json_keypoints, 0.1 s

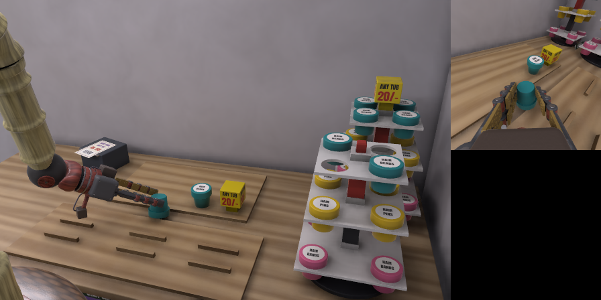R 567 100 60, 68 -48 -56, -50 -86 13, 43. Base. Camera -122 -487 618, 80 42 -43, 45 -89 -4
{"arm": {"points": [485.5, 157.0, 126.9, 582.3, 126.7, 55.5, 550.8, 72.4, 63.8]}, "base": [0.0, 0.0, 0.000]}

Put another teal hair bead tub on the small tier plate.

{"arm": {"points": [492.4, 155.2, 148.6, 585.0, 124.0, 73.3, 555.2, 75.0, 79.0]}, "base": [0.2, 0.2, 0.000]}
